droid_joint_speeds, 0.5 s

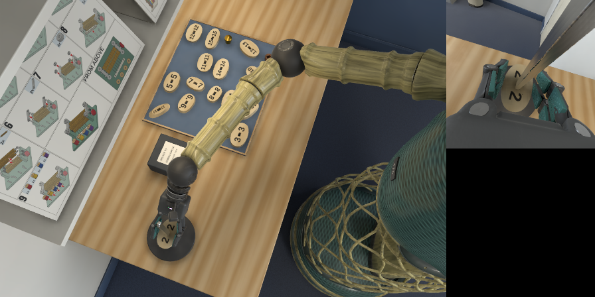R joints 64 12 99 84 81 47 -24, 740 307 105, 4 71 -70, 100 -5 1, 58. Torso joints 713. Base. Camera 527 401 1369, 10 -31 -95, -95 -30 0

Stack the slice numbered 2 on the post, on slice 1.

[0.01, 0.00, -0.01, 0.01, -0.01, 0.00, 0.01, 0.38, 0.000, 0.000, 0.000, 0.000]
